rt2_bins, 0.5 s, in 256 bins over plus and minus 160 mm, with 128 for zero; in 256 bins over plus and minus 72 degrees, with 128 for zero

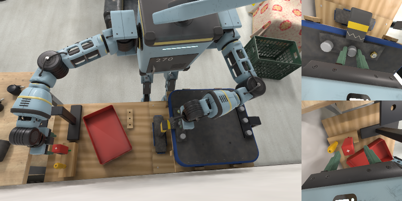R 423 -667 980, 0 0 -100, -99 12 0, 72. L 421 -2 991, 0 0 -100, -99 11 0, 29. Base. Camera 617 -271 1836, -38 14 -91, 17 98 7

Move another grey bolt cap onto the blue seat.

0 128 128 128 128 128 128 88 128 128 146 128 128 128 254 128 128 128
